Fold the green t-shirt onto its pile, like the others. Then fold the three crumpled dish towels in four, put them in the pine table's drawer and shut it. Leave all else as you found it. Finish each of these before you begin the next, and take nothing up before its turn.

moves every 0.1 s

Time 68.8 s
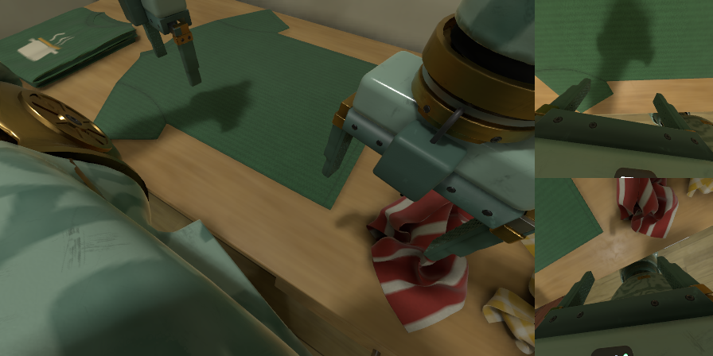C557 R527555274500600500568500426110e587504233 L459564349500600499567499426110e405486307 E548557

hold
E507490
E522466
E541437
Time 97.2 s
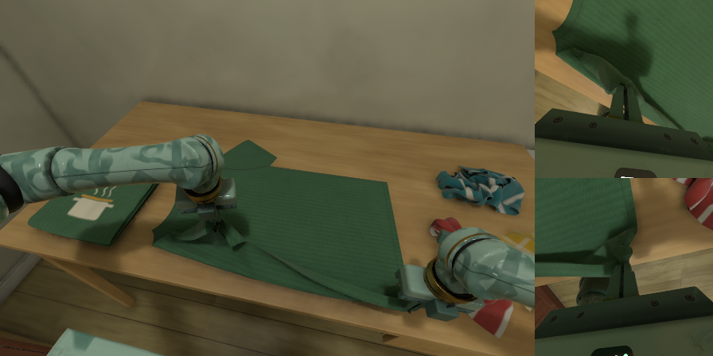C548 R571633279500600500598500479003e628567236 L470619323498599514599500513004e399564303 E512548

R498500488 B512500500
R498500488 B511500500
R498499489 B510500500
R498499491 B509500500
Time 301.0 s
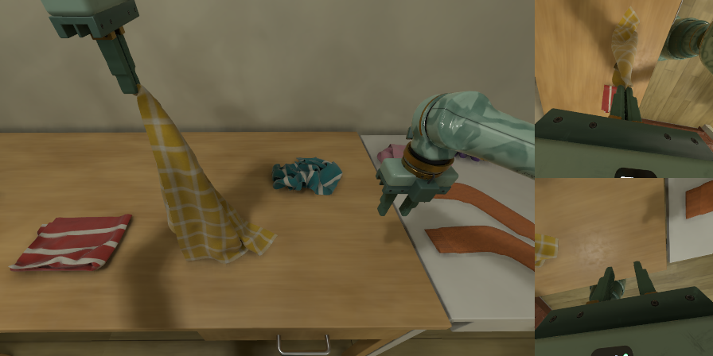C545 R565600322500600500600500499035e620553276 L449540335500600500500500400002e399507287 E500545

B499551500
B500546500
B500539500
B500531500
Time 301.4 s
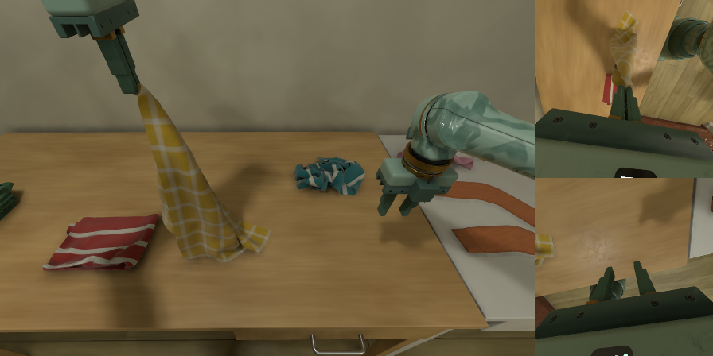C545 R565600322500600500600500499035e621553276 L449540335500600500500500400002e400507287 E500545

B500523500
B500514500
hold
hold
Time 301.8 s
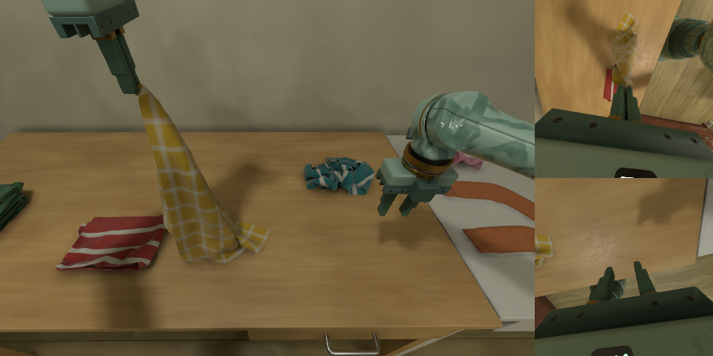C545 R565600322500600500600500499035e621553276 L449540335500600500500500400002e400507287 E500545

hold
hold
hold
hold
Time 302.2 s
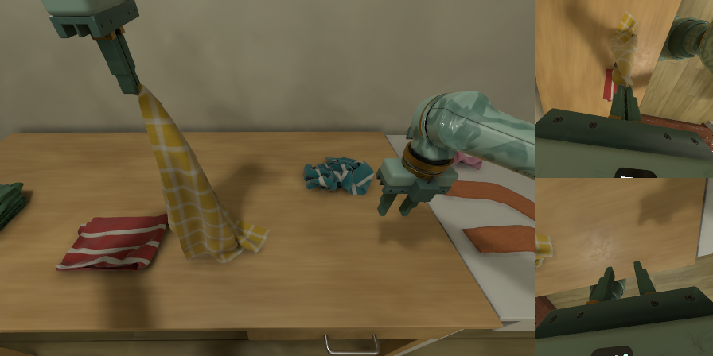C545 R565600322500600500600500499035e620553276 L449540335500600500500500400002e399507287 E500545

hold
hold
hold
hold
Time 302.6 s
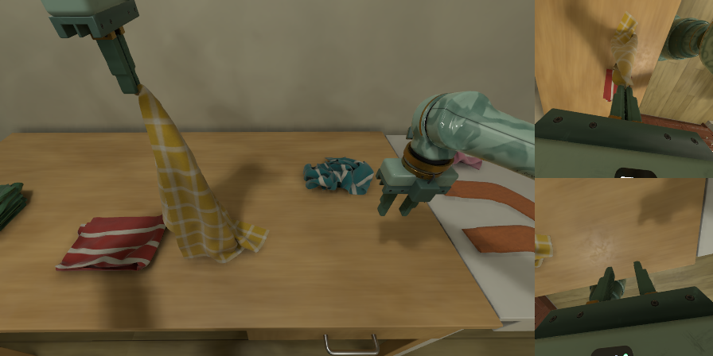C545 R565600322500600500600500499035e620553276 L449540335500600500500500400002e399507287 E500545

hold
hold
L517499498
L532499497
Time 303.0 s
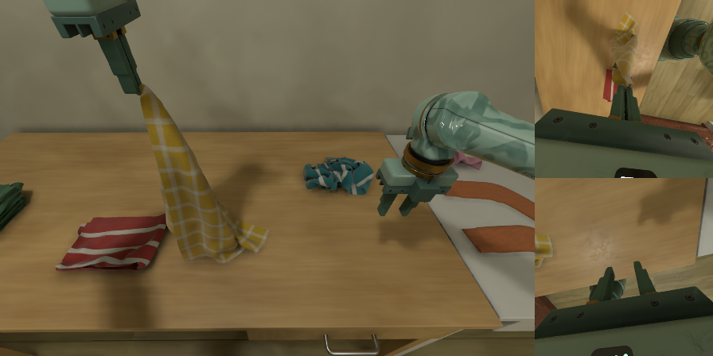C545 R565600322500600500600500499035e620553276 L450540335500600500500500400002e401506288 E500545

L538499498
L536500498
L532500498
L529499499
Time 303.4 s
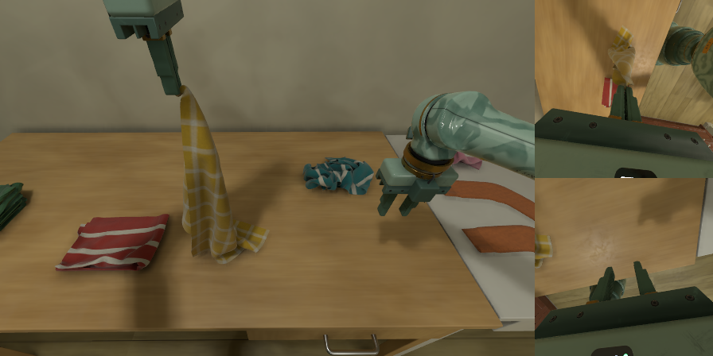C545 R565600322500600500600500499035e620553276 L465540334500600500500500400002e410504292 E500545

L525499499
L522500500
L519502503
L517505508
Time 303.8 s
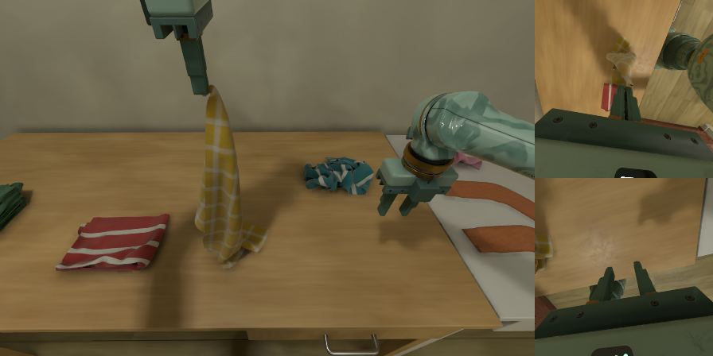C545 R565600322500600500600500499035e620553276 L477541335500600500500500400002e419503294 E500545

L515510514
L513514518
L509516521
L506518522
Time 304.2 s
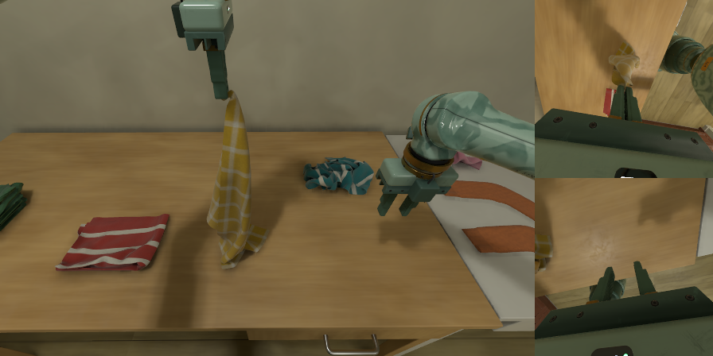C545 R565600322500600500600500499035e620553276 L482546342500600499500499400002e426507298 E500545

L502519521
L500521520
L499524520
L499526521
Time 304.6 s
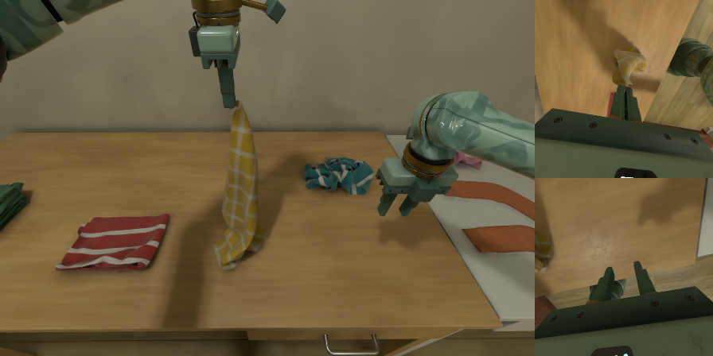C545 R565600322500600500600500499035e620553276 L483554350500600499500499400002e431514302 E500545

L499528522
L499531522
L499534523
L499533521
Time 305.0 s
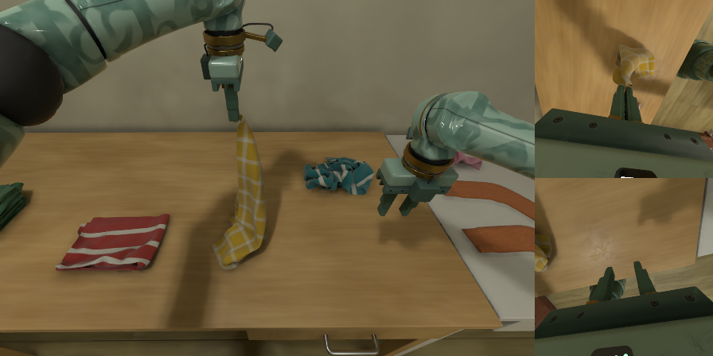C545 R565600322500600500600500499035e620553276 L483568360501600499500499400002e437524305 E500545

L500521513
L500507505
hold
hold
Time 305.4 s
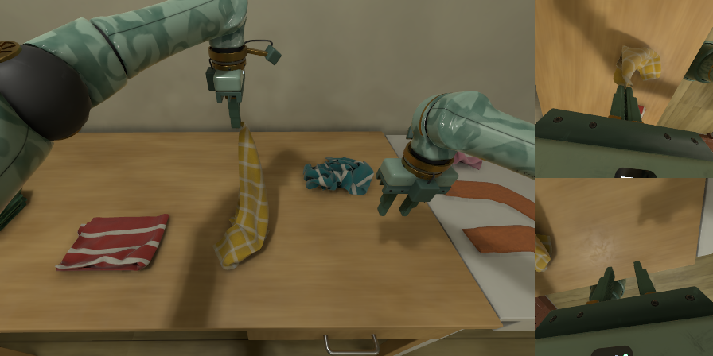C545 R565600322500600500600500499035e620553276 L483574364500600500500500400002e440528306 E500545

hold
hold
hold
hold
hold
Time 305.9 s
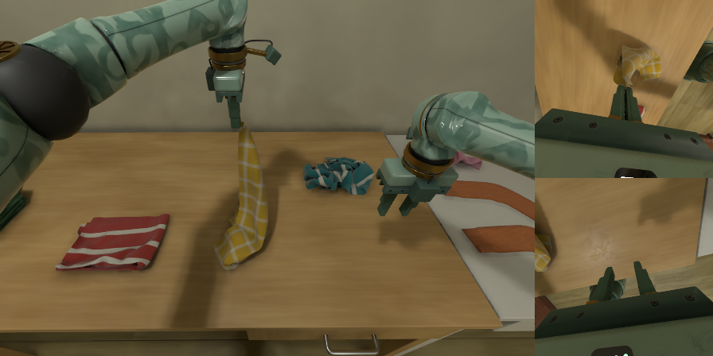C545 R565600322500600500600500499035e620553276 L483574364500600500500500400002e440528306 E500545

B500503500
B500513500
B499526500
L495500499500500500500 B498534500
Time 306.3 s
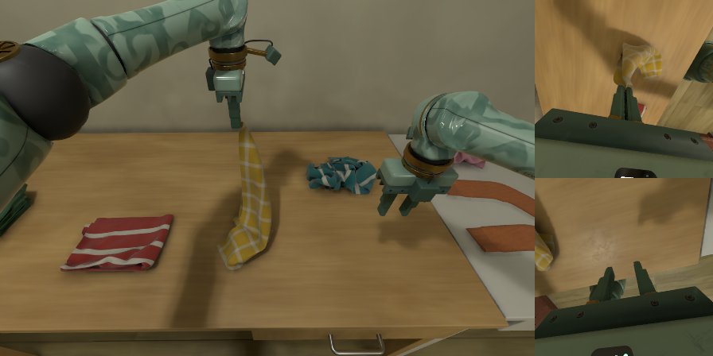C545 R565601322500600500600500499035e619553276 L483574364500600500500500400002e439528306 E500545

B499533500
B499523500
hold
hold
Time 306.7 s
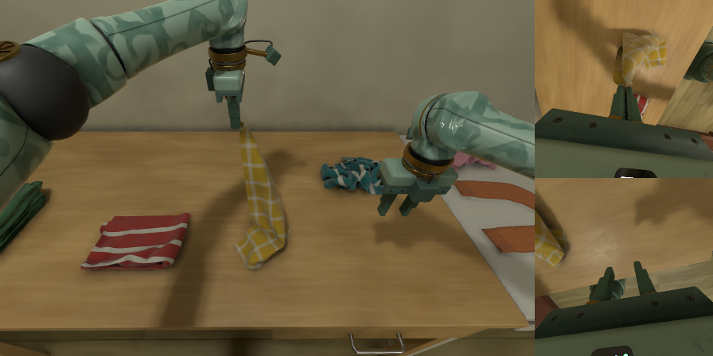C545 R565600322501600500600499499035e621553276 L483574364500600500500500400002e441528306 E500545

hold
hold
hold
hold
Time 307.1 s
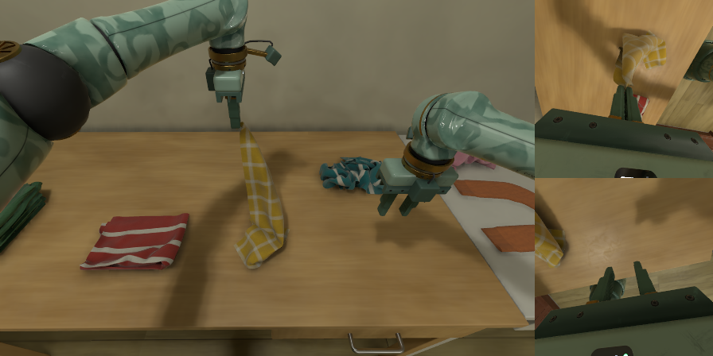C545 R565600322500600500600500499035e621553276 L483574364500600500500500400002e441528306 E500545

hold
hold
hold
hold
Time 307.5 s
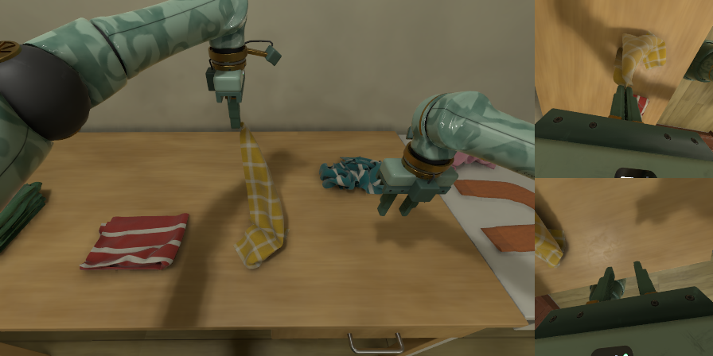C545 R565600322500600500600500499035e620553276 L483574364500600500500500400002e440528306 E500545

hold
R487501498500502500500
R474503497500504500500
R467505497500505500500
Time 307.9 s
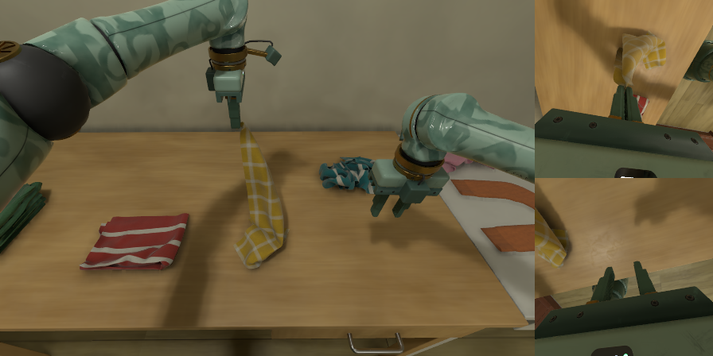C545 R561601322500600500600500497035e617553279 L483574364500600500500500400002e440528306 E500545

R467507497500506500500
R467508498500506500500
R466508498500507501500
R465509498500507501500
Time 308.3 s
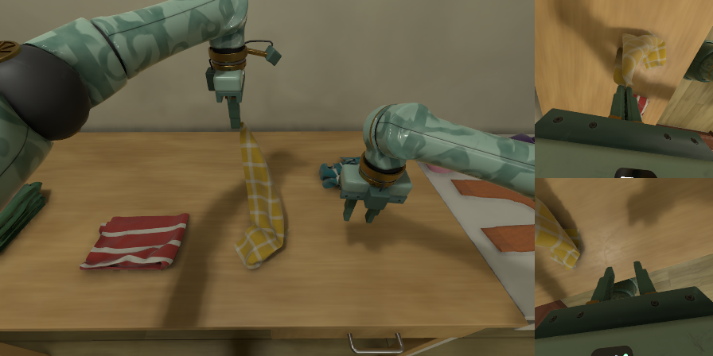C545 R546605321500600500599500487035e609555287 L483574364500600500500500400002e440528306 E500545

R465510499500507500500
R464511499500508500500e473509516
R463511499501508501500e471510515
R463512498501508501500e471509514
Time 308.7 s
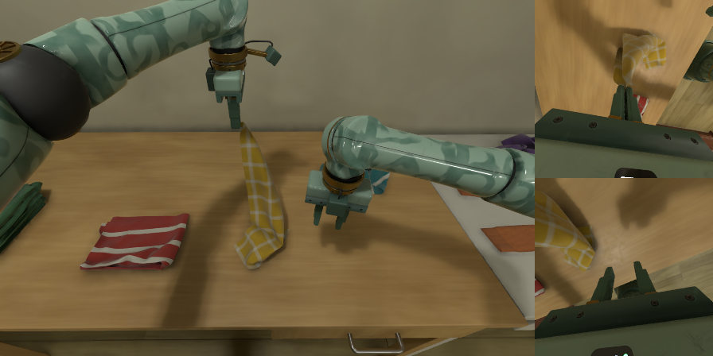C545 R530609321500600500597500476035e597558294 L483574364500600500500500400002e440528306 E500545

R463513499500509500500e469508513
R461513500500509500500e466509512
R459514501500510501500
R456516504501511501500
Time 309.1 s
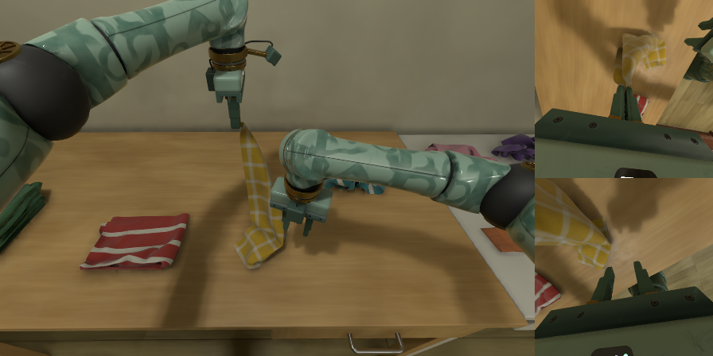C545 R514615321500600499593499462035e583561300 L483574364500600500500500400002e440528306 E500545

R455518509501512500500
R455520511501512500500
R458520512501512501500
R465519512500510501500
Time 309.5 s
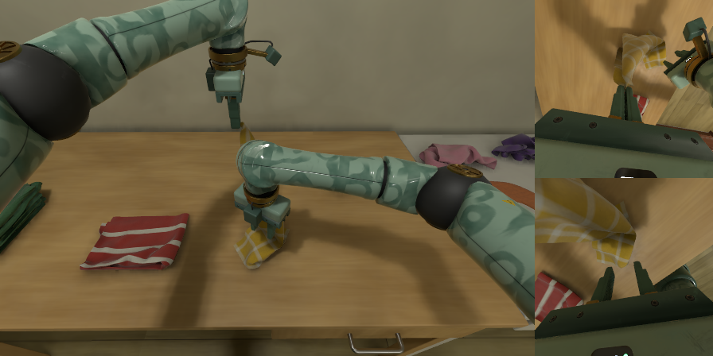C545 R497623325501600500586499449035e563565302 L483574364500600500500500400002e440528306 E500545

R473518511500508501500
R480516510501506501500
R485515508501505501500
R489513508501503500500
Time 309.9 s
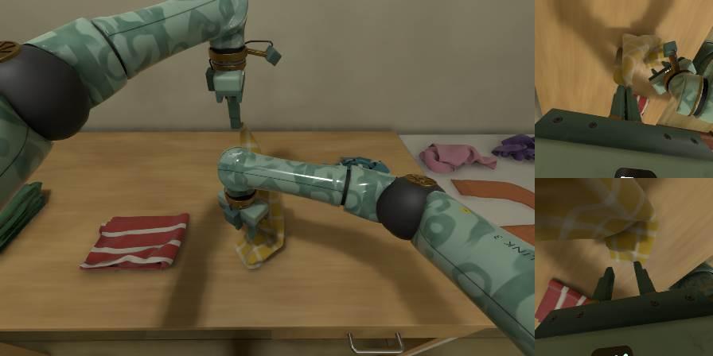C545 R486630330500600499579499439035e551568300 L483574364500600500500500400002e440528306 E500545

R491512508501503500500
R494511507
R496510506
R499506503
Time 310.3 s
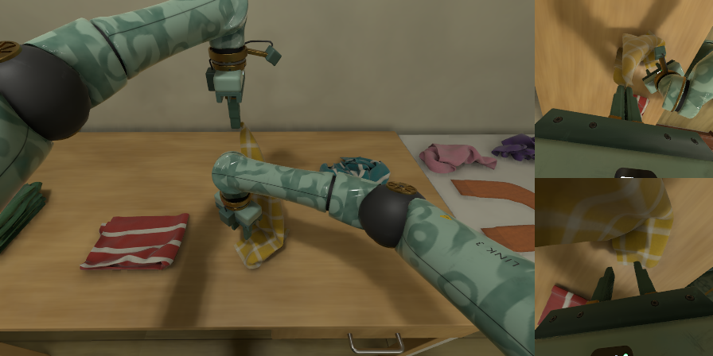C545 R482636333500600499577499436035e545570299 L483574364500600500500500400002e440528306 E500545

hold
hold
hold
R499510499500504500500
